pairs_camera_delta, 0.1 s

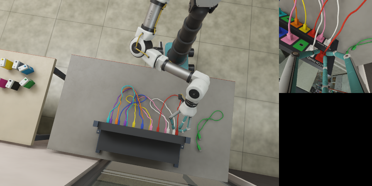R 218 195 1013, -13 72 68, 98 17 0, 18, tips 0 -29 200, 7 5 200, -8 3 199. Base. Camera 1218, 0 -20 -98

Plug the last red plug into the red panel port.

position x=+28 y=-21 z=-11 rotation rx=+2.5 ry=+0.1 rz=+0.0 grip=-1 thumb thumb_x=+0 thumb_y=+0 thumb_z=+0 index index_x=+0 index_y=+0 index_z=+0 middle middle_x=+2 middle_y=-3 middle_z=-2 | base forward=+0 left=+0 turn_left=+0.0
